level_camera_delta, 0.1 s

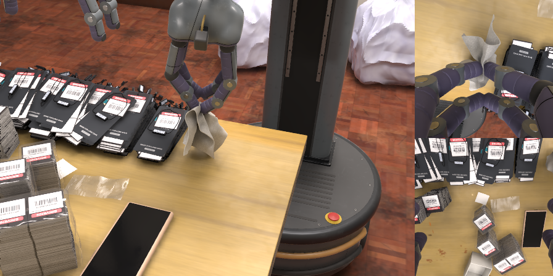R -229 286 704, 0 100 0, 95 0 -31, 151, tips 22 -87 176, 22 87 176, -22 87 176, -22 -87 176. L -9 426 710, -7 100 2, -99 -7 11, 0, tips 22 7 176, 22 -10 176, -22 -5 176, -22 7 175. Camera 547, 0 58 81, 100 0 0

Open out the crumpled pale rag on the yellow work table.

R500500500 L492493491499472494500t501467479i500546469m500543468r500456468
